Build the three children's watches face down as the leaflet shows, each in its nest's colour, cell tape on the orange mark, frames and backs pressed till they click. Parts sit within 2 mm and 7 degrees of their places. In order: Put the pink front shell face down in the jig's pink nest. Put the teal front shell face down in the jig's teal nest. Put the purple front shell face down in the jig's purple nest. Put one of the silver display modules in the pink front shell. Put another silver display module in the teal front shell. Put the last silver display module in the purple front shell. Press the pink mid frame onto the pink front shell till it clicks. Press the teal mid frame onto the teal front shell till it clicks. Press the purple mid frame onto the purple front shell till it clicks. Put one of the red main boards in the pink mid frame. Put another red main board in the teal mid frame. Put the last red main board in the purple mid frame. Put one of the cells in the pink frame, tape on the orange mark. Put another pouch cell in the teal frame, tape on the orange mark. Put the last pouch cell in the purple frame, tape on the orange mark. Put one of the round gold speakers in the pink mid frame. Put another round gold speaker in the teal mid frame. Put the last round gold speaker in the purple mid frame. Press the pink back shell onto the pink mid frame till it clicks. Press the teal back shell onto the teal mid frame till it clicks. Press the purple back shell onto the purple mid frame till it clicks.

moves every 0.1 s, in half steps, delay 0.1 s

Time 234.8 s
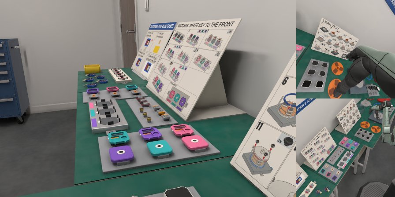C516 R489480289500600500599500488115t519487648i527625649m505626650r484626645e407469339

hold
R500504500
R500518500e500518500
R500534500e500536500
R500546500e499544501
R500548500e497542503
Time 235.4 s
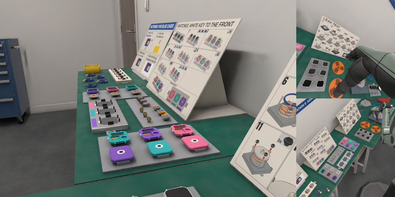C516 R489487289500600500599500489115t519487648i527625649m505626650r484626645e407475339

R500544500e499540501
R500538500e500540500
R500538500e500540500
R501536501e500538500
R501526501e503534497
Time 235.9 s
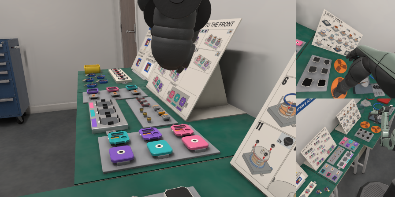C516 R489499289500600500599500488115t519487648i527625649m505626650r484626645e407486340

R500510500e504520496
hold
hold
hold
hold
hold
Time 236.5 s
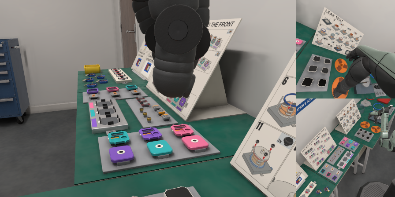C516 R489500289500600500599500488115t519487648i527625649m505626650r484626645e407489339

Ri498500500m500490500r500497500
Ri496500500m500464493r500471500
Ri494500499m501438469r501436480
Ri494500499m502441451r502431450
Rm503466450r503455442
Rr502485459
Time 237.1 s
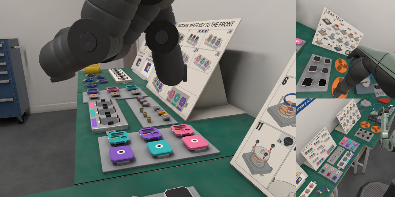C516 R489500289500600500599500488085t519487647i520625648m507558611r485554611e407489339

hold
Rm500499496r500499493
Rr500501495
hold
hold
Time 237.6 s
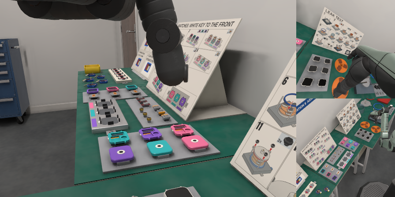C516 R489500289500600500599500488082t519487647i519625648m507552590r487548581e407489339

hold
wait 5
R497502517500498500500t500501501i500492502
R495506535500494500500t500505501i500489502
R494510558500492500500t500508501i500487501
R490514578500494500500t500511501i500489500
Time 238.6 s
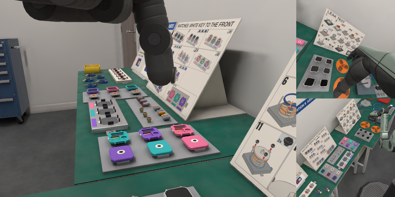C516 R489501295500600499600500491076t520489648i519616650m507552589r487549580e406492343

R487516592500494500500t500510501i500490500
R487518600501492501500t500507499i500490497
R488520604501492501500t500505499i500489491
R488520604501494501500t500507500i501489486
R488520604501494501500t500509499i502491484
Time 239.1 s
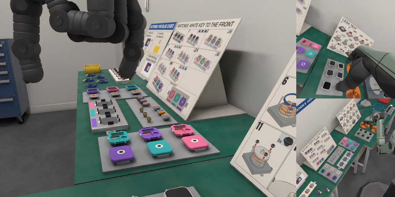C516 R485506321500600499600500498052t520503649i520597644m507552589r487549580e399502359

R488520604503492500500t500510494i501497492
R487520603503494500500t500510489i501498495
R487520603501494501500t501509484
R487520603500494500500t500505490
R487520603500494500500t501504491
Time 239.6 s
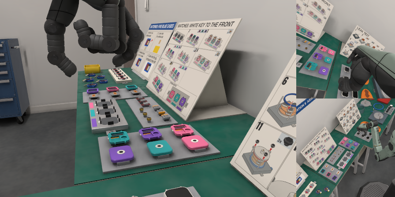C516 R482511350500600499600500504033t521519636i522590631m507552589r487549580e390508374

R487520603501494501500t500501501i500498500
R488522604503494500500t501506500i501494498m501500498r500500498
R487522603503494500500t501502497i500501500m501500500r500499500
R487520603503494500500i500502500m500500501
R487520603501494499500r500500501
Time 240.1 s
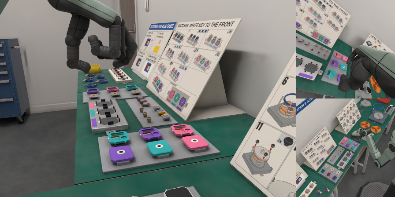C516 R479517379500600499600500509026t522524631i522587630m508552589r487548579e380511383

R487522603500494500500
R487522603501494501500
R488522601503492500500
R487524603
R487524603501494499500
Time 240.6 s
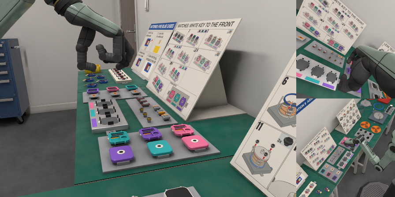C516 R475523408500600499599500515028t522523629i522589630m508552590r487549580e375512389

R488522601501492499500
R488522601503494500500
R488524601503494500500
R488526601500494500500
R487526600500494500500
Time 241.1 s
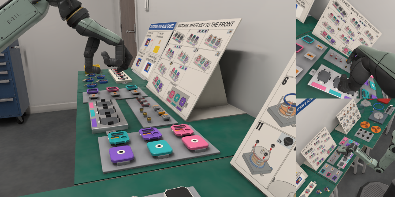C516 R472530437500600499598500520028t522523629i522589630m508552590r487549580e375512394

R487526603503494500500
R488528601503492500500
R487530600503492500500
R488530599503494500500
R487532597501494499500
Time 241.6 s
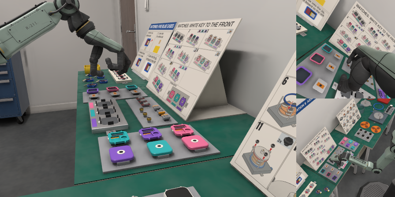C516 R468538465500600499597501526028t522523629i522589630m508552590r487549580e379510403

R489534587501492499500
R492536576503492500500
R496534551503494500500
R498528527501496499500
R498516510
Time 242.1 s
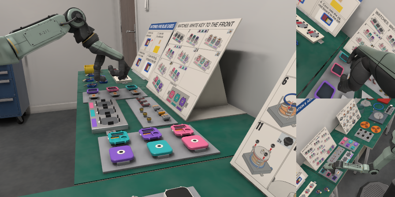C516 R466547486500600499595500532028t522523629i522589630m508552590r487549580e382508410

hold
R501500499
hold
hold
hold
R498508504501498501500
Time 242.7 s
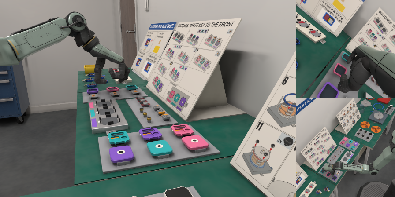C516 R466549486501600500595500532028t522523629i522589630m508552590r487549580e382508410

R498516507
R498520507500498500500
R498518507500498500500
R499516501
R500512500
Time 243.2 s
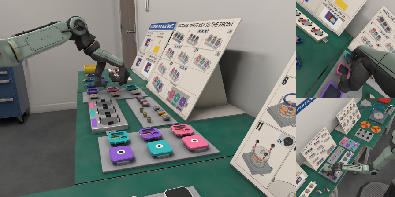C516 R466553488500600500594500534028t522523629i522589630m508552590r487549580e382508410

R500510500
R500506500
hold
hold
Rt500501500i500498500
Rt500504500i500495500
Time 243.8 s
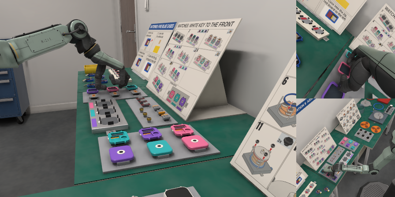C516 R466555488500600500594500534028t522523629i522589630m508552590r487549580e382508410

hold
Rt500505500i500495500
Rt500504500i500495500
Rt500499500i500499500
Rt501503498i501496498m500500498r500500498
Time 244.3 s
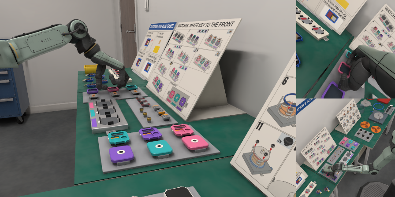C516 R466555488500600500594500534022t522527629i522584631m508552590r487549580e382508410

Rt501507497i501493497m500499496r500500496
Rt501510497i502491497
Rm500500496r500500496
Rt500511497i502489496m500500496r500500497
R499488499r500500497
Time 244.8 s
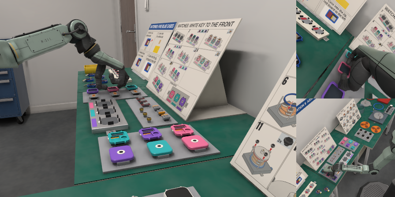C516 R466555488500600500594500534022t523527629i523584631m508552585r487549575e382508410

R499474493m501500496r500501497
R499466473501502499500
R500466450i501489496m500500496r500501497
R501472428504504499500
R503480412504504499500m500501497r500501497
